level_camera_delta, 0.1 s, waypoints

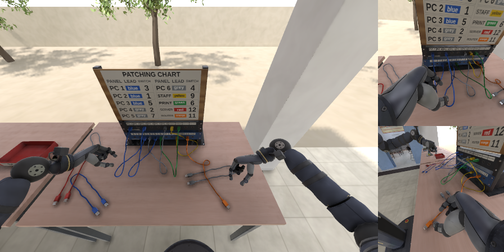R 209 543 253, -33 74 -58, -87 0 49, 18, tips 15 24 124, 15 70 125, 7 43 74, -10 40 66, -21 39 60. L -335 477 311, 63 77 9, 14 0 -99, 17, tips 15 -24 124, 15 -70 125, 7 -43 74, -10 -40 66, -21 -39 60. Base. Head 0 42. Camera 1472, 0 67 74, 100 0 0

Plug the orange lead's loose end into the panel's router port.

R484512494499473500500t500499500i500501500m500500500r500500499l500501499 L500500501500499500501t500501500i500500500m500500500r500500500l500500499 B500500500 E499500
